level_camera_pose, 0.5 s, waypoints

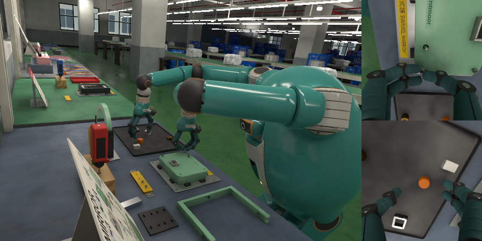R -145 429 1070, -1 100 1, -61 0 -79, 79, tips 0 -49 146, 12 47 147, -12 47 147. L 55 431 921, -1 100 0, -86 -1 -50, 1, tips 0 10 129, 12 -9 131, -12 -6 129. Base. Camera 483, 3 31 95, 100 -9 0
R464607518499600501439500421079t500500500i500500500m500500500 L514608480499600500414499450001t500500500i500500500m500500500 B500500500

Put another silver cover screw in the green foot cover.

Rt500500499 L514608480499600500414499450000t500498499i500502499
